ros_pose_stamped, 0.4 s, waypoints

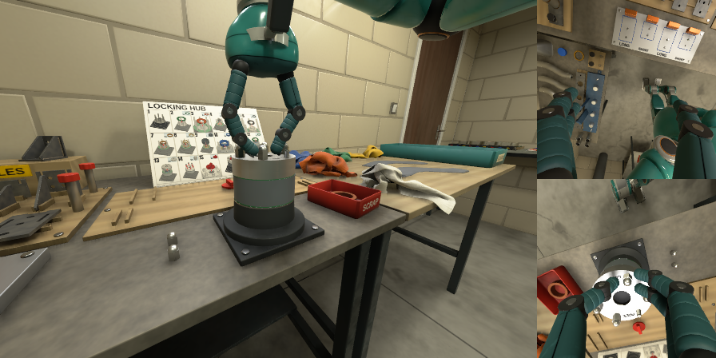R 373 -218 1002, 0 0 -100, 40 91 0, 20, tips 0 -19 146, 12 18 147, -12 18 147. L 339 403 1263, 1 0 -100, 0 -100 0, 126, tips 0 75 145, 12 -74 147, -12 -74 147. Base. Head -40 15. Camera 175 -60 1019, 74 -62 -26, -64 -77 0
right_pose: {position: {x: 0.3734, y: -0.2179, z: 1.0018}, orientation: {x: 0.207, y: 0.978, z: -0.001, w: 0.001}}
right_gripper: {position: 0.0198}
right_thumb: {thumb_x: 0.0000, thumb_y: -0.0188, thumb_z: 0.1458}
right_index: {index_x: 0.0115, index_y: 0.0180, index_z: 0.1466}
right_middle: {middle_x: -0.0115, middle_y: 0.0182, middle_z: 0.1466}
left_pose: {position: {x: 0.3388, y: 0.4028, z: 1.2634}, orientation: {x: 1.000, y: 0.000, z: 0.003, w: 0.000}}
left_gripper: {position: 0.1261}
left_thumb: {thumb_x: 0.0000, thumb_y: 0.0751, thumb_z: 0.1454}
left_index: {index_x: 0.0115, index_y: -0.0740, index_z: 0.1466}
left_middle: {middle_x: -0.0115, middle_y: -0.0740, middle_z: 0.1465}
base: {forward: 0.0000, left: 0.0000, turn_left: 0.000}
head: {pan: -0.698, tilt: 0.262}

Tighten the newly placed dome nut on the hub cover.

right_pose: {position: {x: 0.3758, y: -0.2179, z: 1.0018}, orientation: {x: -0.257, y: 0.966, z: 0.000, w: 0.001}}
right_gripper: {position: 0.0208}
right_thumb: {thumb_x: 0.0000, thumb_y: -0.0195, thumb_z: 0.1458}
right_index: {index_x: 0.0115, index_y: 0.0181, index_z: 0.1465}
right_middle: {middle_x: -0.0115, middle_y: 0.0181, middle_z: 0.1466}
left_pose: {position: {x: 0.3385, y: 0.4030, z: 1.2638}, orientation: {x: 1.000, y: 0.000, z: 0.001, w: 0.000}}
base: {forward: 0.0000, left: 0.0003, turn_left: 0.000}
